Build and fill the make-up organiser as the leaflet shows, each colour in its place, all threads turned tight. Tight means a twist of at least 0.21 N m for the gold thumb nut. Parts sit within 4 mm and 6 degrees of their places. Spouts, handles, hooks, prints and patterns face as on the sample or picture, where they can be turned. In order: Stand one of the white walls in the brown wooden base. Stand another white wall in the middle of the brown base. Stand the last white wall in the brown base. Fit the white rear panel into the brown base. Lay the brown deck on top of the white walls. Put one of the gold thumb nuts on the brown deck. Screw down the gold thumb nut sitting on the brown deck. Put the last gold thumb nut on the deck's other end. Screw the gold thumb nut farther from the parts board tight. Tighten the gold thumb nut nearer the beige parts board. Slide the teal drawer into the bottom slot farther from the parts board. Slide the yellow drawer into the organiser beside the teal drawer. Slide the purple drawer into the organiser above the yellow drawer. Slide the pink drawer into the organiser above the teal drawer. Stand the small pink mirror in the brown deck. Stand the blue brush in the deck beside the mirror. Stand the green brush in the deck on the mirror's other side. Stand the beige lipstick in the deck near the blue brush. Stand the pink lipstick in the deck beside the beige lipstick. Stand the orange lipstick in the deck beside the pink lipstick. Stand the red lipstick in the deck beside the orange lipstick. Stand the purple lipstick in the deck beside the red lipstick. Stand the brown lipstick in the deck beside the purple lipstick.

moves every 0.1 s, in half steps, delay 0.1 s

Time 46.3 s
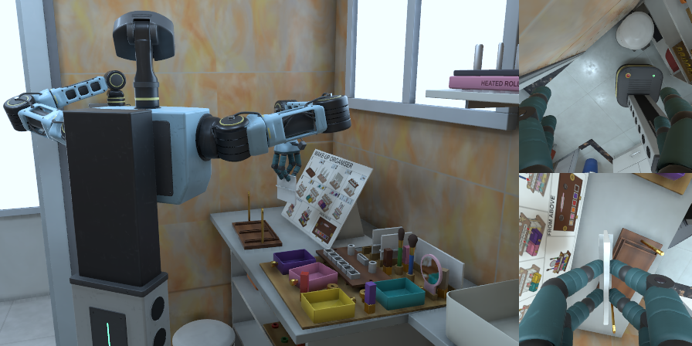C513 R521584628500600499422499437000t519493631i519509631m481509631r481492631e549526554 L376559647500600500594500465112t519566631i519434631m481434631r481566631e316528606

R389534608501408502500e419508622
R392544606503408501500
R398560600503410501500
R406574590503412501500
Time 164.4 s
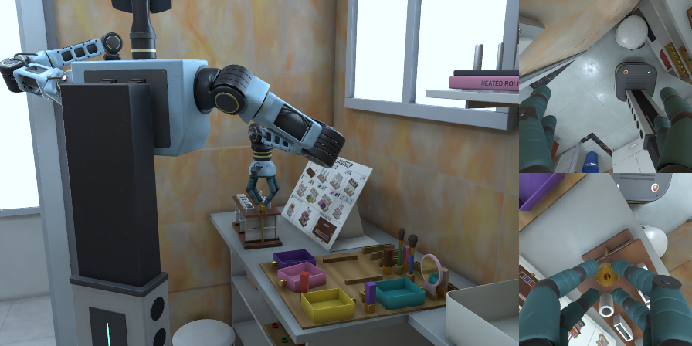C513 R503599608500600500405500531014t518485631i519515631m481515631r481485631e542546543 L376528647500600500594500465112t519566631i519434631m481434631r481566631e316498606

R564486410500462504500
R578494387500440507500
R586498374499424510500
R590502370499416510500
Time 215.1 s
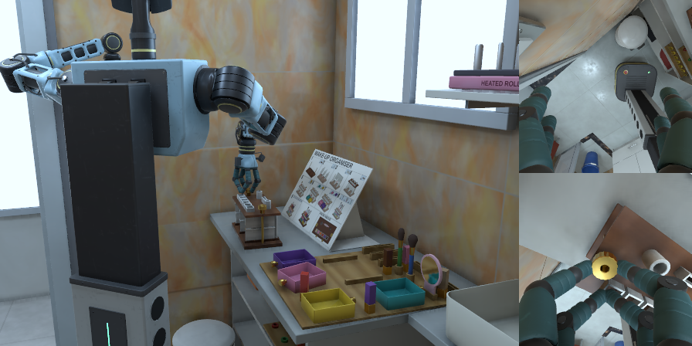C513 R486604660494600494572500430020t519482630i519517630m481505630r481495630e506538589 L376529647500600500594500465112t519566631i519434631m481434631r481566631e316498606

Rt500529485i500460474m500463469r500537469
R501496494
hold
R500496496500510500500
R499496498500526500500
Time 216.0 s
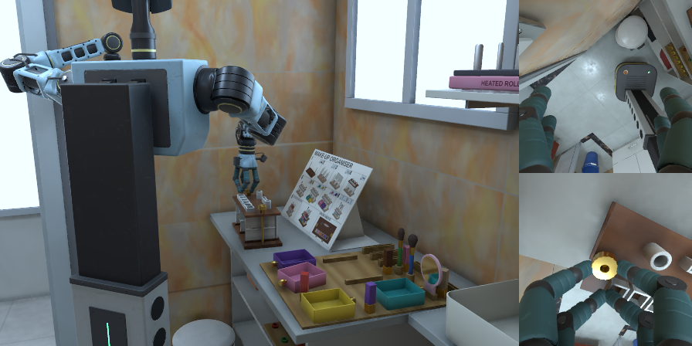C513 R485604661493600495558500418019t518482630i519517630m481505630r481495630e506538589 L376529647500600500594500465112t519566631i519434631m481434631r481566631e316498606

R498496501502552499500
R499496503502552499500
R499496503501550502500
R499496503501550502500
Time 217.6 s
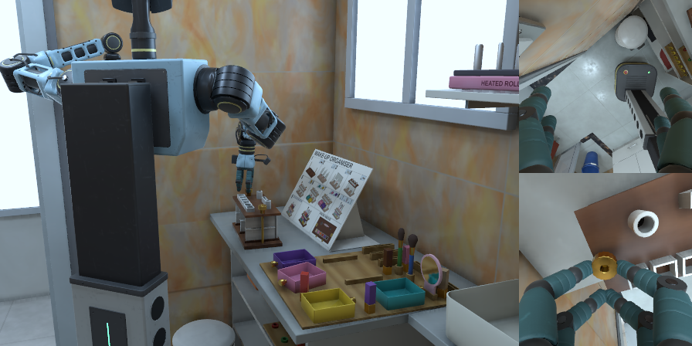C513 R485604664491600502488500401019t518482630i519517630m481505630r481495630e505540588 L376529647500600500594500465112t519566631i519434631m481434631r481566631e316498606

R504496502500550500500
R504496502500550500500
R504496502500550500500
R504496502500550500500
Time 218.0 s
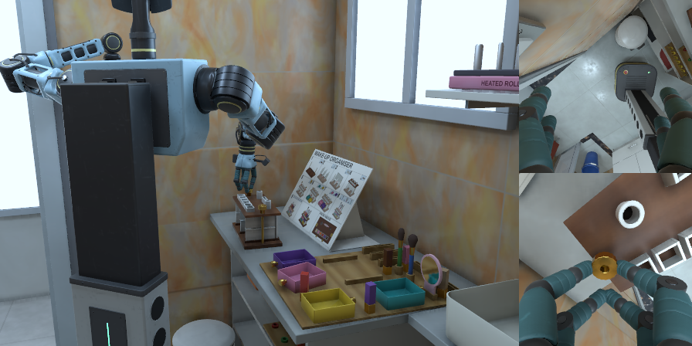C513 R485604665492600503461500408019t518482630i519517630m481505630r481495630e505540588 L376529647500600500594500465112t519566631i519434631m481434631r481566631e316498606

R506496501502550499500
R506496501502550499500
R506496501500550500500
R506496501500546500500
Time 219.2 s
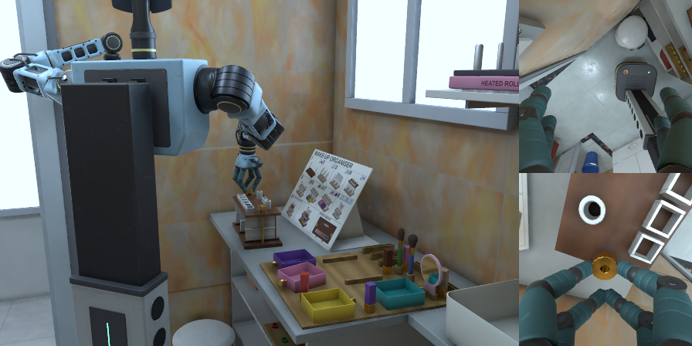C513 R487604667495600507419500442019t518482630i519517630m481505630r481495630e504541588 L376529647500600500594500465112t519566631i519434631m481434631r481566631e316498606

R508496497500546500500
R508496497500550500500
R508496497500550500500
R508496497502548499500
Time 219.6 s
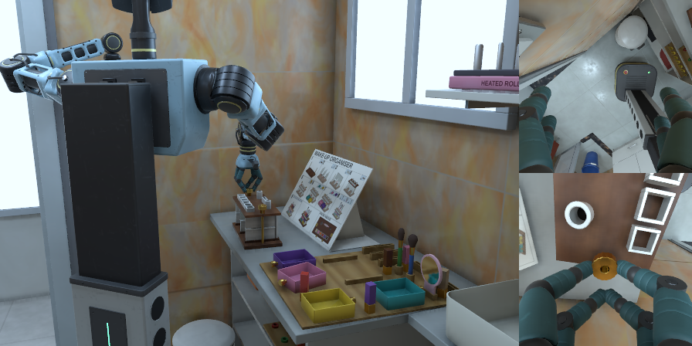C513 R488604668497600508407500464019t518482630i519517630m481505630r481495630e504541588 L376529647500600500594500465112t519566631i519434631m481434631r481566631e316498606

R508496497502546499500
R507496496500542500500
R507496496500538500500
R507496496500536500500
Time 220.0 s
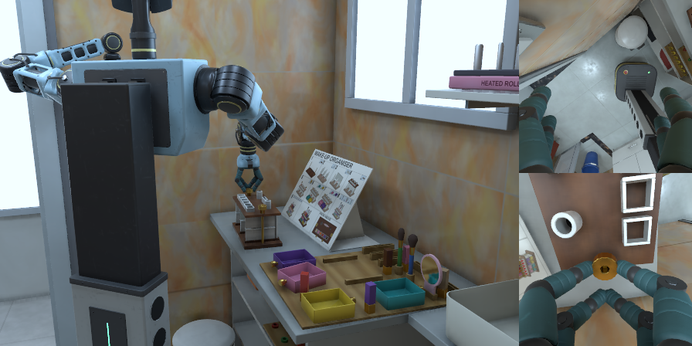C513 R489604668499600509401500490019t518482630i519517630m481505630r481495630e504542588 L376528647500600500594500465112t519566631i519434631m481434631r481566631e316498606

R507496496500534500500i499460473
R505496497500530500500
R504496495500520500500
hold
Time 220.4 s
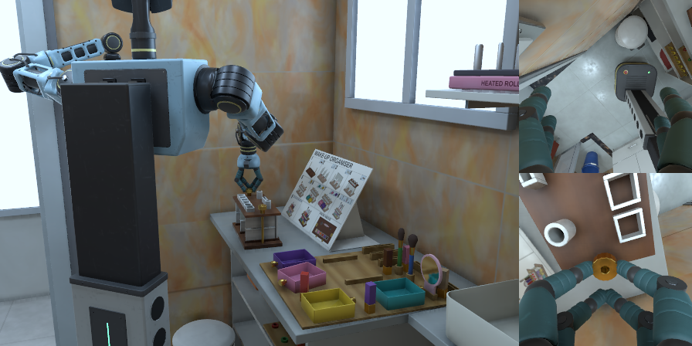C513 R490604668501600509400500508019t518482630i519517630m481505630r481495630e504542588 L376528647500600500594500465112t519566631i519434631m481434631r481566631e316498606

hold
hold
R502496496500514500500
R504496495500526500500t501528486i499460473e489504502
R506496494500534500500i499460473
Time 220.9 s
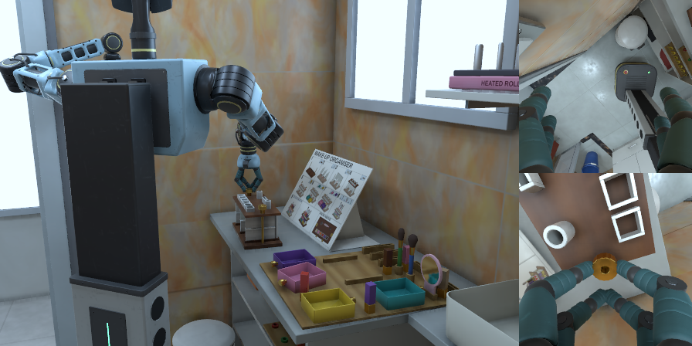C513 R490604668501600509401500512019t518482630i519517630m481505630r481495630e504542587 L376529647500600500594500465112t519566631i519434631m481434631r481566631e316498606

R506496494500536500500i499460473
R506496494500534500500i499460473
R504496495501532502500i498460473
R504496495501524502500i498460473
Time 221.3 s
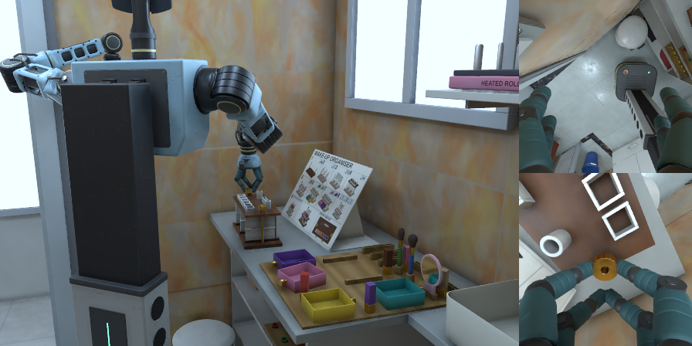C513 R491604668503600509405500531019t518482630i519517630m481505630r481495630e503543587 L376529647500600500594500465112t519566631i519434631m481434631r481566631e316498606

Ri498460473
Ri498460473
Ri498460473
Ri498460473
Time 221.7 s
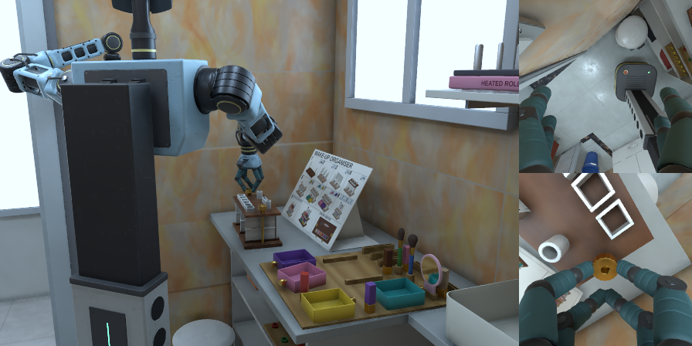C513 R491604668504600509408500540019t518482630i519517630m481505630r481495630e503543587 L376528647500600500594500465112t519566631i519434631m481434631r481566631e316498606

Ri498460473
Rt501515494i499477489m500479487r500521487
Rt500499500i500499500m500501500r500501500
Rt500498500i500502500m500502500r500498500
Rt500496500i500504500m500504500r500496500
Rt500491500i500509500m500514500r500485500
Rt501489500i500511500m500517500r500483500
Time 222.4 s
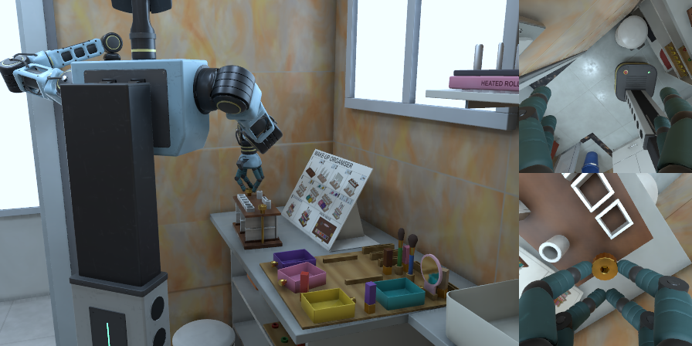C513 R491604668504600509409500540025t518479630i519520630m481508630r481493630e503543587 L376528647500600500594500465112t519566631i519434631m481434631r481566631e316498606

Rt501495501i500505501m500515501r500485501
Rt501502501i500500501
R501492497r500495500
R501478497m500502500
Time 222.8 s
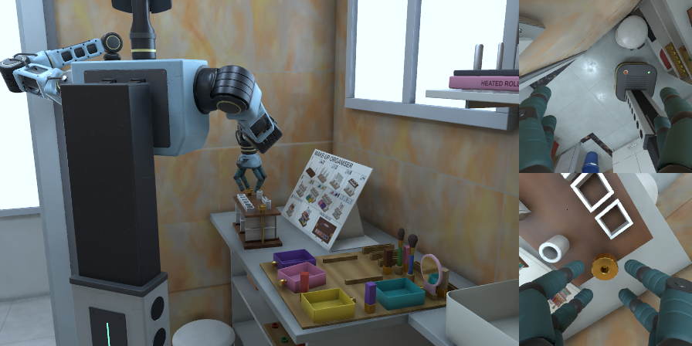C513 R491604668503600509409500541040t518471631i519528631m481524631r481477631e503543587 L376529647500600500594500465112t519566631i519434631m481434631r481566631e316498606

R503466493500486500500
R504458488500460500500
R508460479500432500500
R511464465499408498500
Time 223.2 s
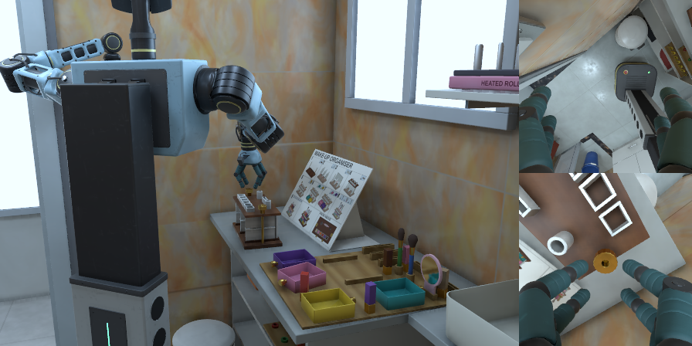C513 R491599667503600509406500533036t519474631i519526631m481526631r481474631e505543587 L376529647500600500594500465112t519566631i519434631m481434631r481566631e316498606

R514470455499394498500
R515476448499386498500
R515482445498384501500
R516486443498384501500
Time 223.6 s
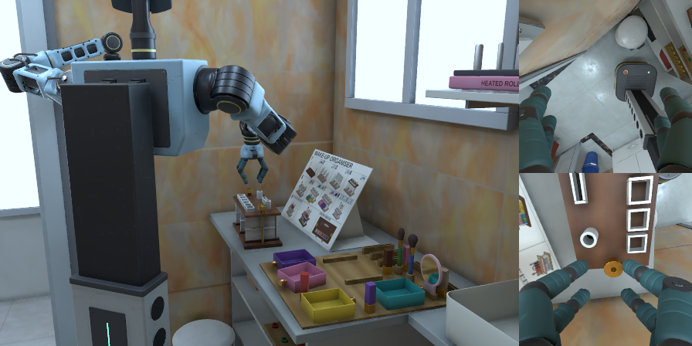C513 R493594661499600509403501476035t519474631i519526631m481526631r481474631e514544582 L376528647500600500594500465112t519566631i519434631m481434631r481566631e316498606

R516490443498384501500
R516492443498382501500e540498470
R517494444498382501500
R517496444499384498500
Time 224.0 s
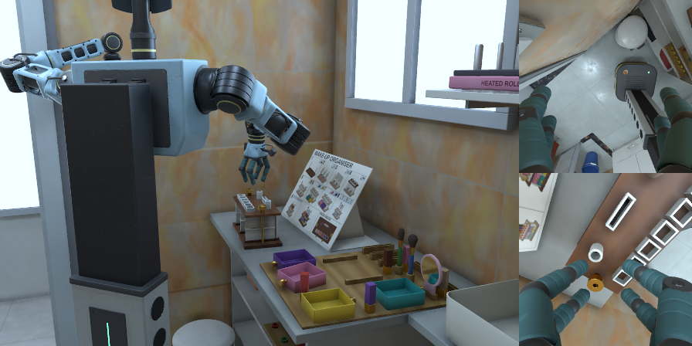C513 R495592652493600506440501420035t519474631i519526631m481526631r481474631e523543576 L376528647500600500594500465112t519566631i519434631m481434631r481566631e316498606

R516498443499384498500
R516500443500384500500
R514502444498384501500
R514502444498384501500
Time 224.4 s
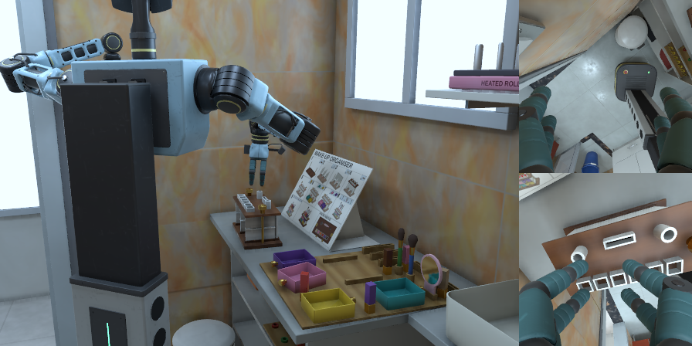C513 R498592642492600501505501400035t519474631i519526631m481526631r481474631e530542571 L376528647500600500594500465112t519566631i519434631m481434631r481566631e316498606

R514502444497384499500
R514502444499384498500
R514504444500384500500
R514506444498382501500
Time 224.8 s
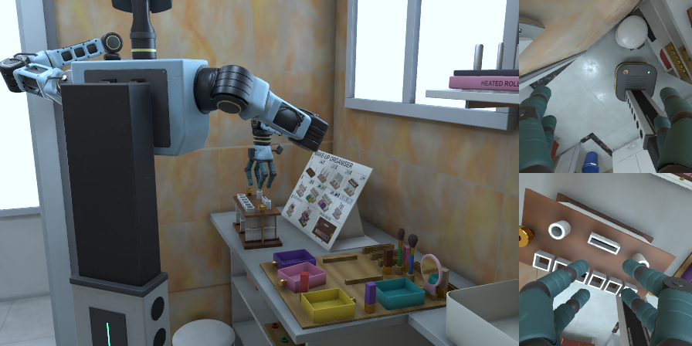C513 R500592633494600495567500426035t519474631i519526631m481526631r481474631e535539566 L376528647500600500594500465112t519566631i519434631m481434631r481566631e316498606

R516504443498382501500
R514504444497384499500
R514506444500384500500
R514506444500384500500
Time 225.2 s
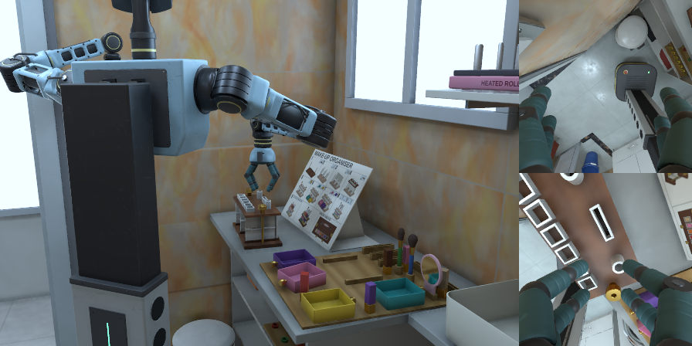C513 R502593624499600492599500486035t519474631i519526631m481526631r481474631e540537561 L376528647500600500594500465112t519566631i519434631m481434631r481566631e316498606

R514508444500384500500
R513508442497384499500
R513508446497390499500
R512510452497398499500
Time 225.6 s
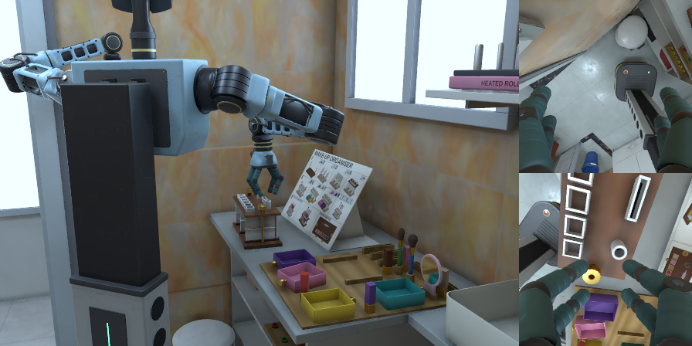C513 R505594615505600494586499552035t519474631i519526631m481526631r481474631e544534554 L376528647500600500594500465112t519566631i519434631m481434631r481566631e316498606

R509510461498418501500
R506510472500440500500
R504508483500464500500
hold
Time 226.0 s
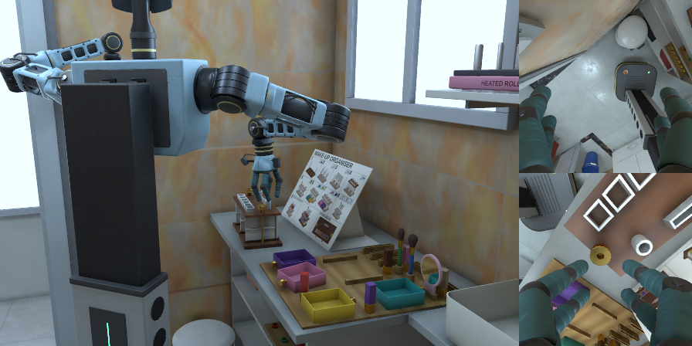C513 R506596608508600496549499587035t519474631i519526631m481526631r481474631e547531549 L376528647500600500594500465112t519566631i519434631m481434631r481566631e316498606

hold
hold
hold
R499500498500500500500
hold
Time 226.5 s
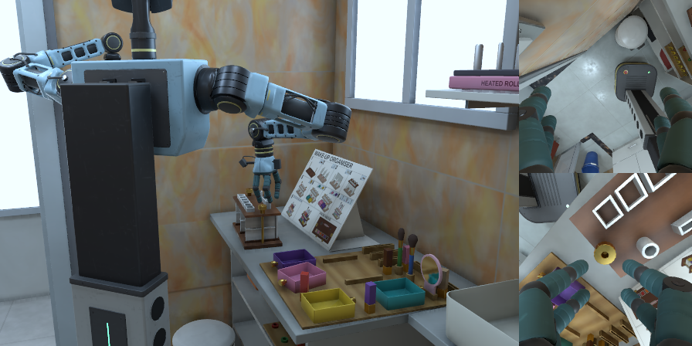C513 R507597607508600497542500591035t519474631i519526631m481526631r481474631e548531548 L376528647500600500594500465112t519566631i519434631m481434631r481566631e316498606

R497512499
R497524499500498500500
R497532499
R498530497
R498524497
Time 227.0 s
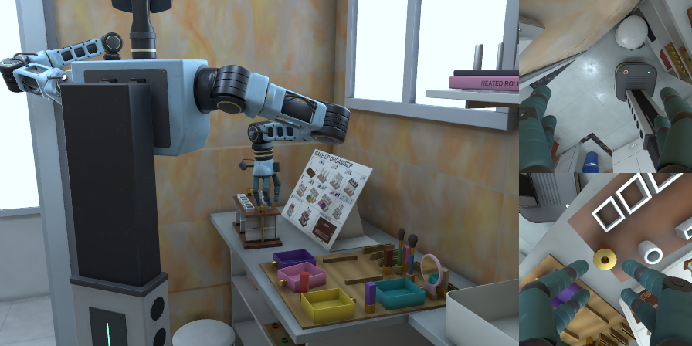C513 R506600607508600496541500591035t519474631i519526631m481526631r481474631e547533549 L376528647500600500594500465112t519566631i519434631m481434631r481566631e316498606

R501518497
R501510497
hold
hold
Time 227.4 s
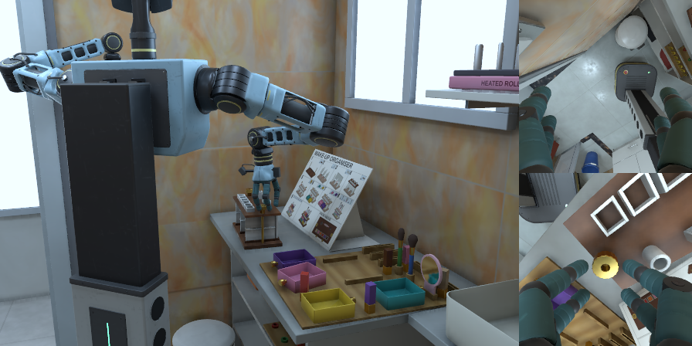C513 R506604607508600497541500591035t519474631i519526631m481526631r481474631e546534549 L376528647500600500594500465112t519566631i519434631m481434631r481566631e316498606

hold
hold
R499500498
hold
R500502500
hold
R499500498
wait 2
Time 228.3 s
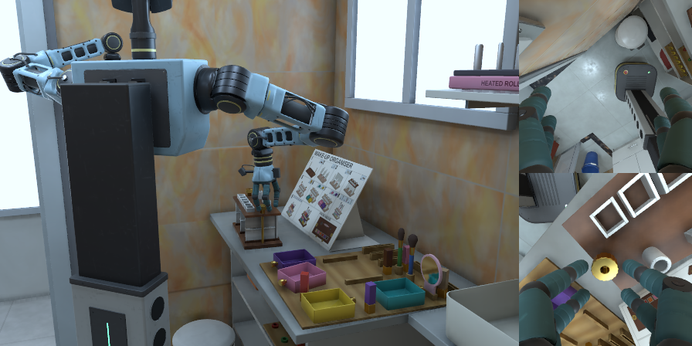C513 R506604607508600497541500591035t519474631i519526631m481526631r481474631e546534549 L376528647500600500594500465112t519566631i519434631m481434631r481566631e316498606

hold
R502498496t500505500i500494500m500495500r500504500
R502498496500502500500
Rt500505500i500494500m500495500r500504500
Rt500505500i500494500m500495500r500504500
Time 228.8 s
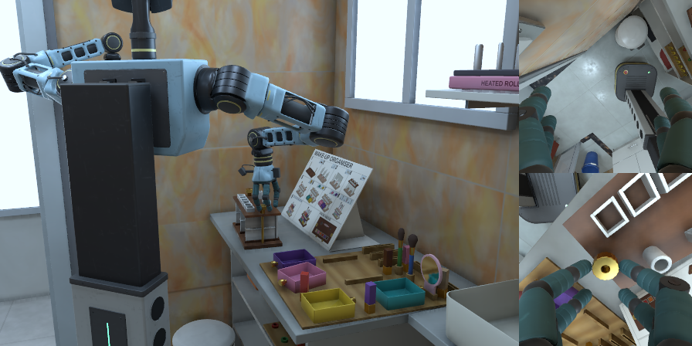C513 R506604607508600497541500591027t519478631i519521631m481522631r481477631e546534549 L376528647500600500594500465112t519566631i519434631m481434631r481566631e316498606

Rt500505500i500497500m500495500r500504500
Rt500500499i500499499m500495500r500504500
Rt500500499m500495500r500504500
Ri500499499m500495500r500504500
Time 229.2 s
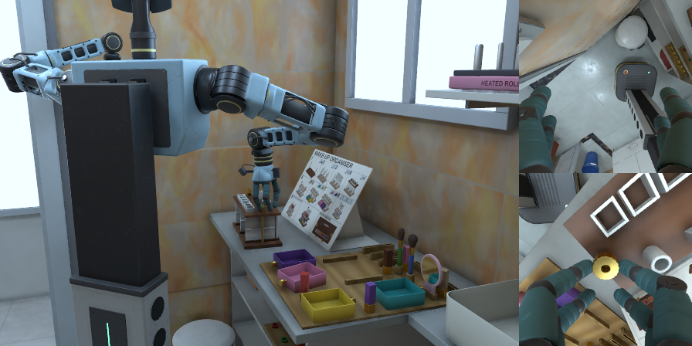C513 R506604607508600496542500591025t519480631i519521632m481517631r481481631e546534549 L376528647500600500594500465112t519566631i519434631m481434631r481566631e316498606

Rm500495500r500504500
Rm500495500r500504500
Rm500495500r500504500
Rm500495500r500504500
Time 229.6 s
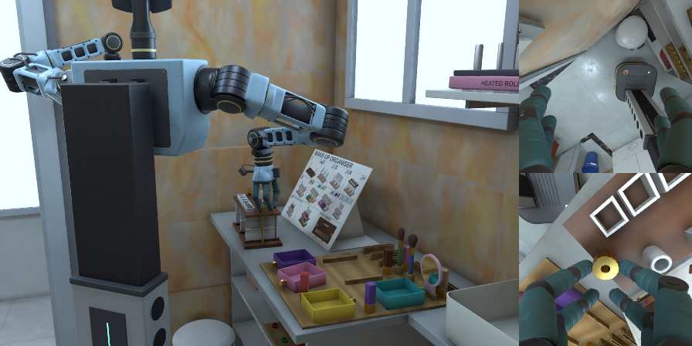C513 R506604607508600496542500591025t519480631i519521631m481511631r481485631e546534549 L376528647500600500594500465112t519566631i519434631m481434631r481566631e316498606

Rm500495500r500504500
Rm500495500r500504500
Rr500504500
Rm500499500r500499500
R501498497500502500500t500512496i500481493m500484491r500515492
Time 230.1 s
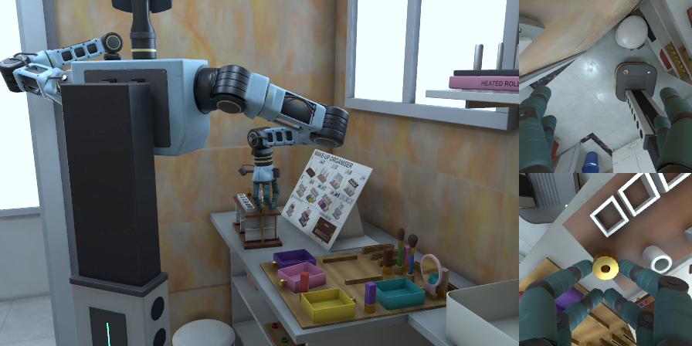C513 R506604607508600496542500591025t519480631i519521631m481505631r481490631e546534549 L376528647500600500594500465112t519566631i519434631m481434631r481566631e316498606

R500498496500516500500t500523490i500466482m500470478r500530480
R498498494500532500500t500529484i500457471m500463466r500538469
R497498492500544500500i500458472m500464468r500537471
R497498492501548502500t500528485r500537471
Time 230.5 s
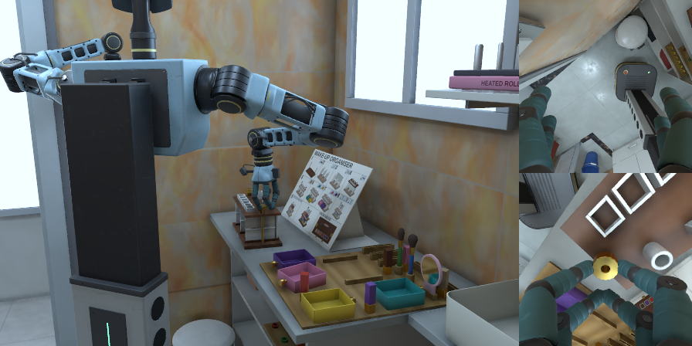C513 R506604607508600495552500586019t519483630i519518630m481502629r481493629e546534549 L376528647500600500594500465112t519566631i519434631m481434631r481566631e316498606

R496498493501550502500
R496498493500548500500
R496498493500542500500
R497498495500534500500
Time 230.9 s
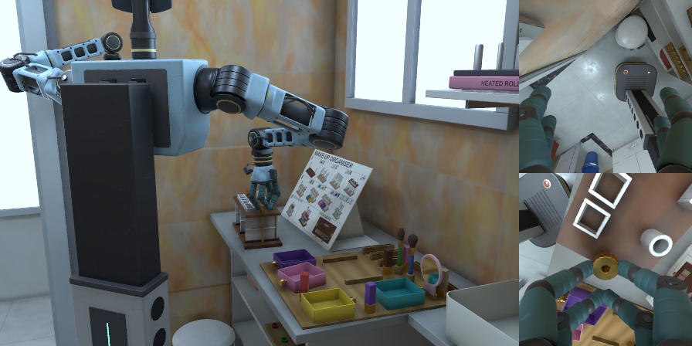C513 R505604606506600493574500568019t518483630i519518630m481502629r481493629e546535548 L376528647500600500594500465112t519566631i519434631m481434631r481566631e316498606

R498498497500522500500
hold
R501498497
hold
